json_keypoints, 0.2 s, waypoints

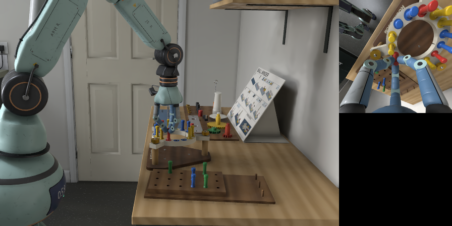R 378 168 130, 2 1 -100, 99 17 2, 7, tips 0 -10 146, 11 6 146, -10 6 146. Base. Camera 350 -990 485, 2 97 -25, 100 -2 2
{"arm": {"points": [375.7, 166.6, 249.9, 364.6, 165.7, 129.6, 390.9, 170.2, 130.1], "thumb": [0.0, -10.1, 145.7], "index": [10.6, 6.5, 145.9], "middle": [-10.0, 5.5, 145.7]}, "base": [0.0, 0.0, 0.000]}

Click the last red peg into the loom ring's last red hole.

{"arm": {"points": [375.3, 167.3, 234.9, 367.0, 166.8, 114.7, 386.7, 170.2, 115.0], "thumb": [0.0, 1.6, 139.8], "index": [-4.5, -2.3, 136.9], "middle": [5.2, -2.9, 136.7]}, "base": [0.1, 0.0, 0.000]}
